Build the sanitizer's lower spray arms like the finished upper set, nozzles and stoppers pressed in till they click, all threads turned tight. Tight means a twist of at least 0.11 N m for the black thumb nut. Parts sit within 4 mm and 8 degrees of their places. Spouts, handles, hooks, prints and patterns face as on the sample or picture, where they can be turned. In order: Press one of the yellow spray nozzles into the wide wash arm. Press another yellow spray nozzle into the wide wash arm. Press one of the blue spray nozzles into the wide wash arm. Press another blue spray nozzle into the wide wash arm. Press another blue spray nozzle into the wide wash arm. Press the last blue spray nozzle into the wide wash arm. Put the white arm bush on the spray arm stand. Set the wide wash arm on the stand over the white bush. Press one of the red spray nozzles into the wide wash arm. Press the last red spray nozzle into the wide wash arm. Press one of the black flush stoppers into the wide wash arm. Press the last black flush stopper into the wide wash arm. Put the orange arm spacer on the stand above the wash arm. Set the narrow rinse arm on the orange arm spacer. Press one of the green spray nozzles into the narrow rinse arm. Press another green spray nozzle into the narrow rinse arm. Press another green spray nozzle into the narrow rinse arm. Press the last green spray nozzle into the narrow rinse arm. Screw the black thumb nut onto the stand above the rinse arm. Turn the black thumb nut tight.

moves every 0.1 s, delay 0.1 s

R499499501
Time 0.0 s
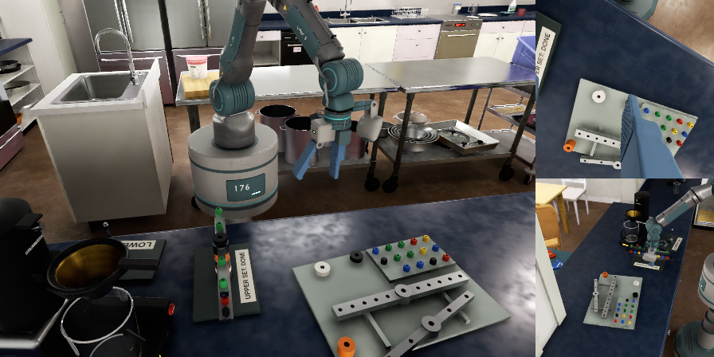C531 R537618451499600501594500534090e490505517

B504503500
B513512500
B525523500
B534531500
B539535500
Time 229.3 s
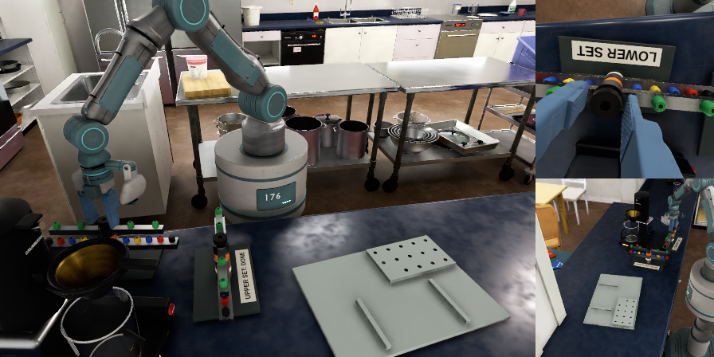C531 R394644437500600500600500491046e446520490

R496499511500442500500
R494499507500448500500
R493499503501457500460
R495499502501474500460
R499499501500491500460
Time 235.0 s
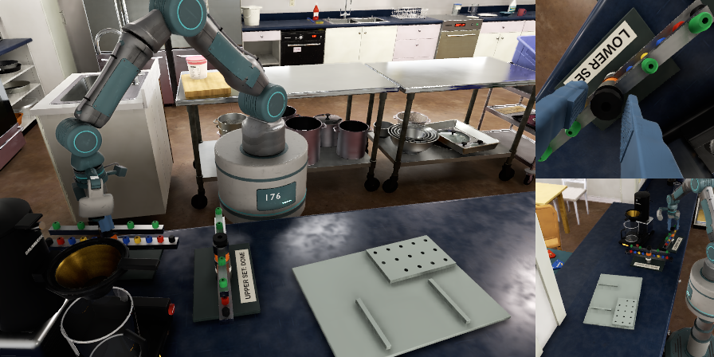C531 R392644433501600501562500421045e444523488

R506498511500441500500
R503499512500441500500
R500499512500441500500
R498498512500441500500
R495498510500443500500
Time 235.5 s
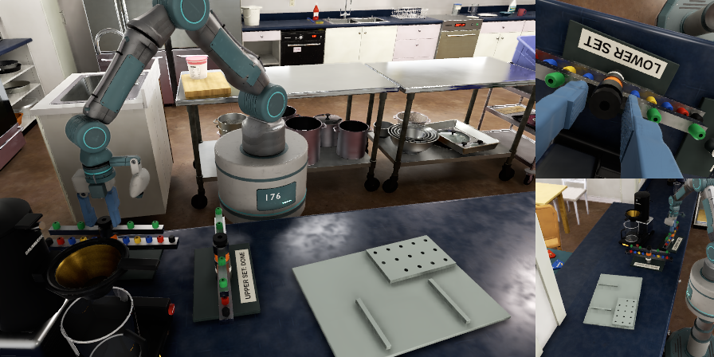C531 R394644438500600500598500519045e446520491

R493499507501449500500
R493499503501462500460
R496499501500480500460
R500498502500494500460
R501498502500500500464
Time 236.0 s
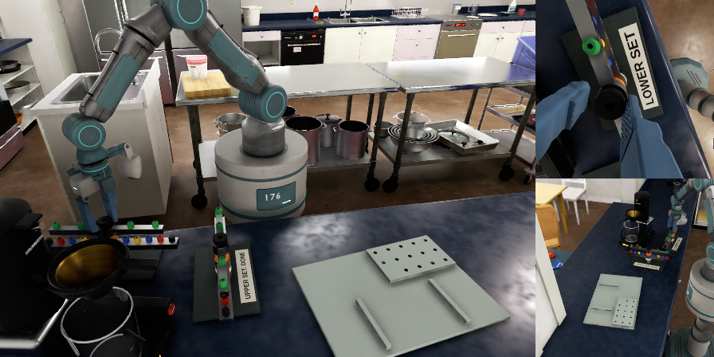C531 R391644441501600501556499583036e444520492

hold
hold
R502498502500507500500
R504498500500523500500
R505499498500539501500
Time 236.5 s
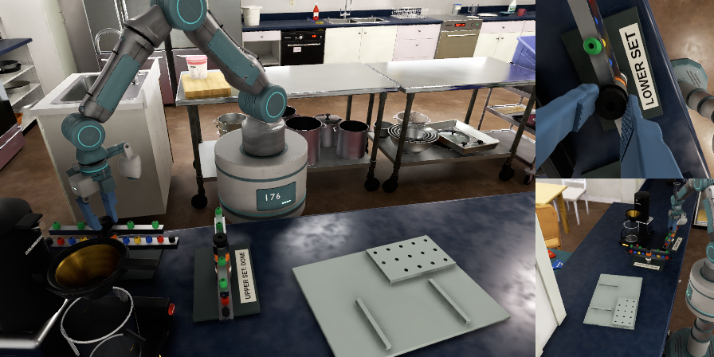C531 R391644441501600501558499581033e444520491

R505498496500551500500
R504498495500558500500
R503499494500560501500
R501499494500560501500
R500499494500560501500
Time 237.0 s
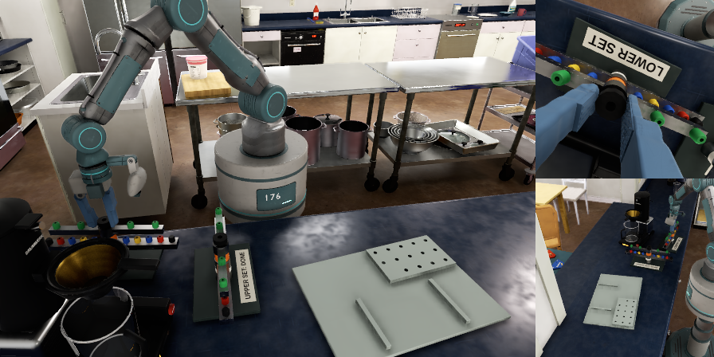C531 R393644437501600501600499504033e445521490

R498499495500560501500
R497499496500560501500
R495499497501560500500
R494499499501560500500
R495499500501554501500
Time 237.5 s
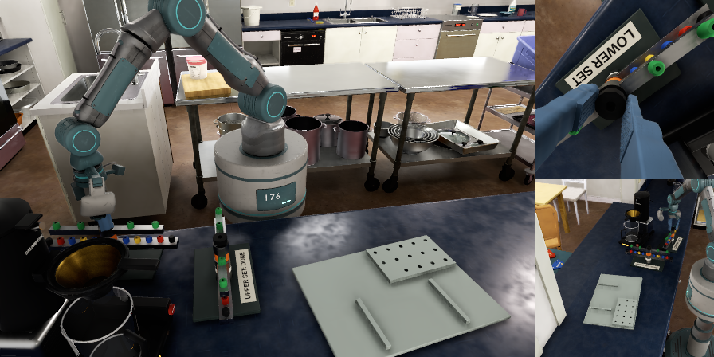C531 R390644434501600500549500413033e443523488

R497499501501539500500
R499499502501527500500
R499499502501521500500
R500499502501520500500
R500498503501521500500
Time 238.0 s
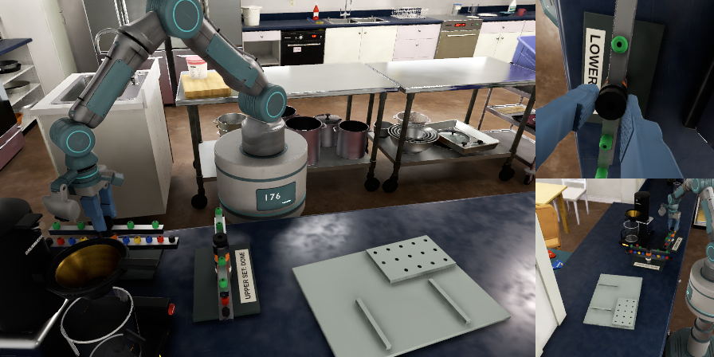C531 R388645433501600500483500401033e442524488

R499498503501527500500
R497499504501541500500
R496499506501554500500
R497499508501560500500
R498499509501560499500
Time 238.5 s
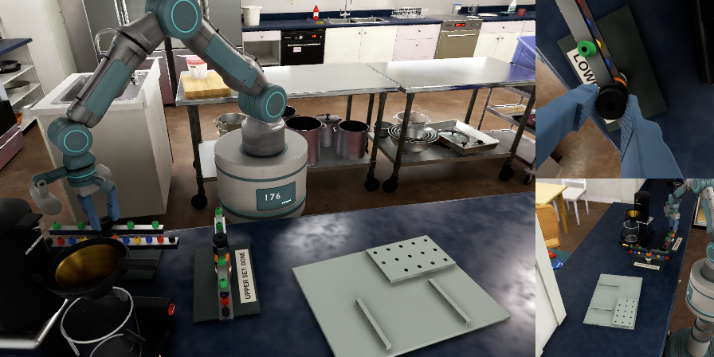C531 R385645435500600500428500431033e441525488

R500499509501560499500
R501499509501553499500
R502499506500536499500
R502499504500521499500
R502499503500515499500
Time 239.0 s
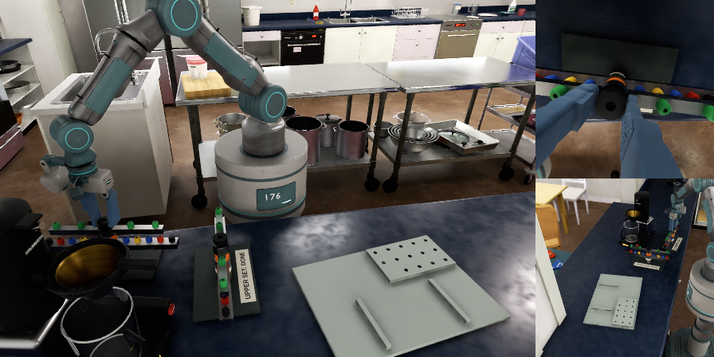C531 R384645438500600500402500519033e441524490

R502499503500514499500
R502498503500514499500
R502498502500511499500
R502498502500506499500
hold
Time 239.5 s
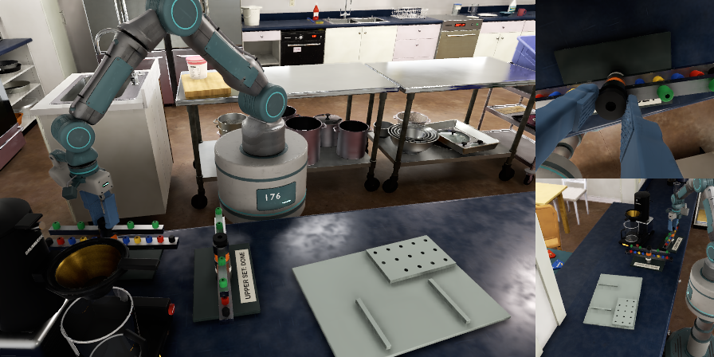C531 R385645439500600501410499544033e441523490

hold
R501498501500500499512
hold
hold
hold
hold
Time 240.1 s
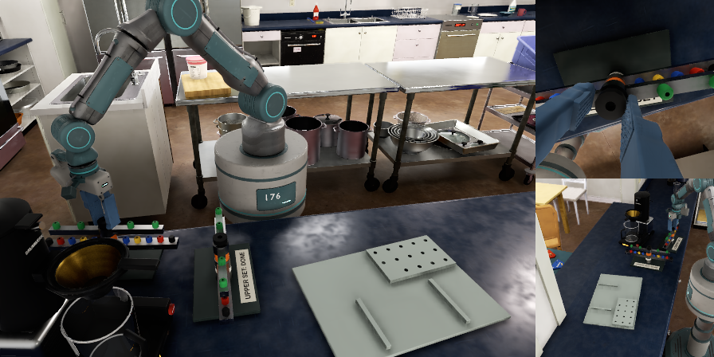C531 R385645440500600501411500545045e441523490

hold
R500498500500495500500
R498498500500485500500
R496498498500472500500
R496499495500459500500
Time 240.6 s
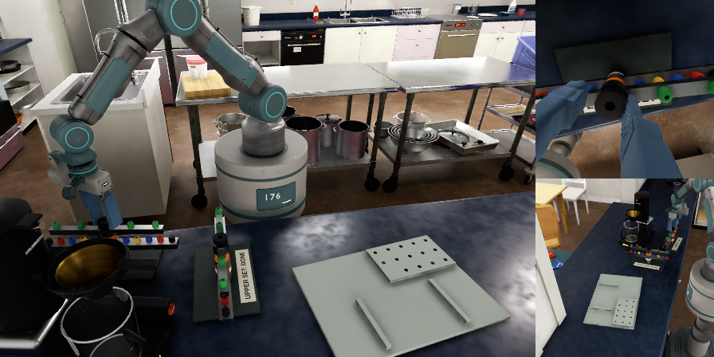C531 R384644439500600501407500536045e441524490

R499499492499450500500
R502499491499446500500
R505499492500445500500
R506499493500445500500
R508498494500445500500
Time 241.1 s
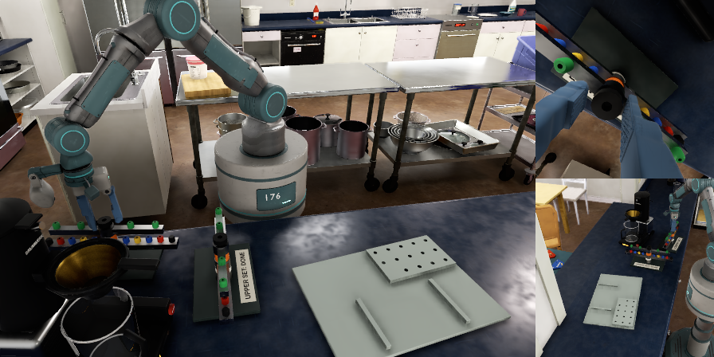C531 R384645435500600501414501450045e440525488

R509498496500446500500
R510498498499446499500
R510499500499445499500
R509499502500450500500
R507498505500460500500
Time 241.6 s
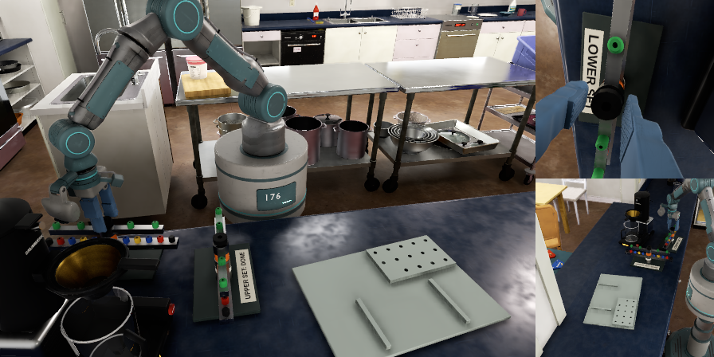C531 R389645432501600501498501400045e442525487

R504498506500473500485
R502499505500487500500
R501499503
hold
R500499501500506500500
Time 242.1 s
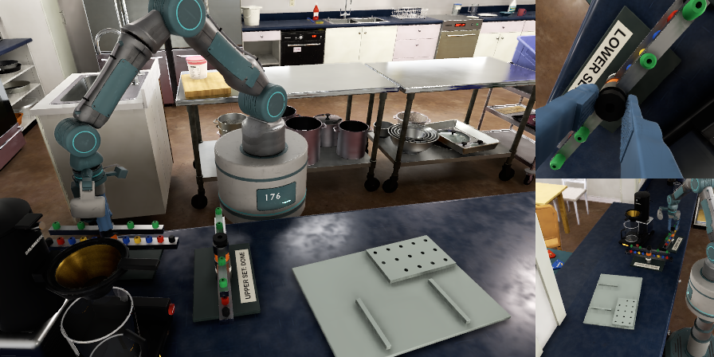C531 R390645434500600501540501408033e443523488

R498499500500517500500
R497499500500525500500
R496499501500528500500
R497499501500527500500
R497499502500527500500
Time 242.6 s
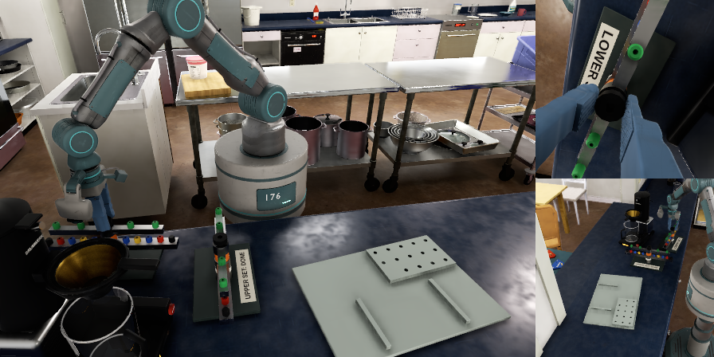C531 R389645433501600501509501400033e443524487

R497499502500527500500
R497499503500526500500
R497499503500526500500
R497499504500527500500
R497499504500527500500
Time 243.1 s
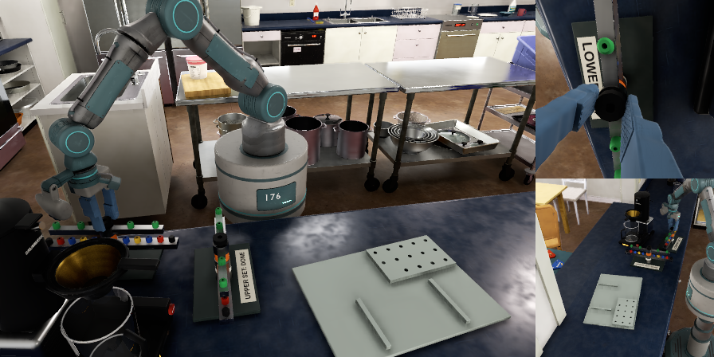C531 R387645433501600501460501408033e442525487

R497499505500527500500
R501499502500491500500
hold
hold
hold
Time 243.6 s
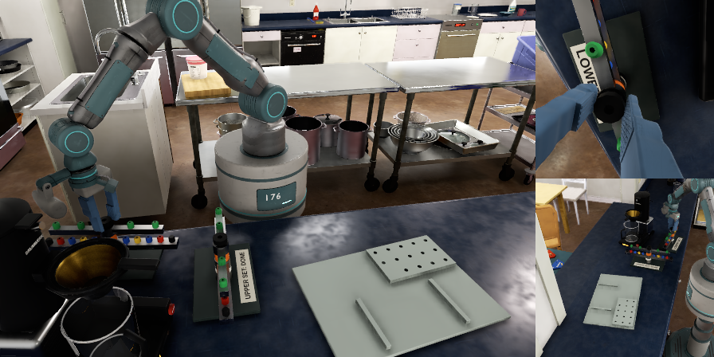C531 R387645433501600500450500414034e441525488

hold
R498499505501508501500
R496499507501516501500
R496499508501518501500
R496499508501516501500
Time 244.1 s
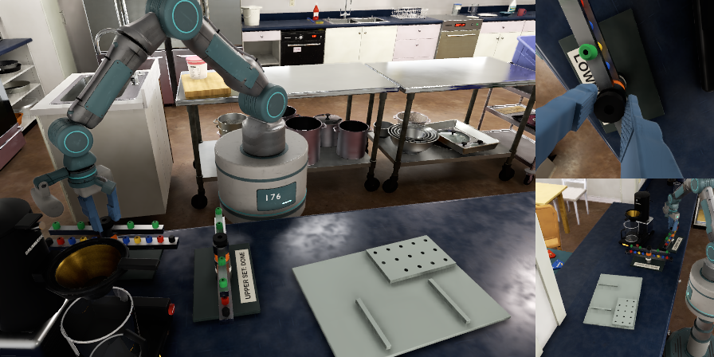C531 R387645433501600500437500422034e441525488

R497499508501510500500
R499499507501505500500
hold
hold
R501498502500500500500
hold
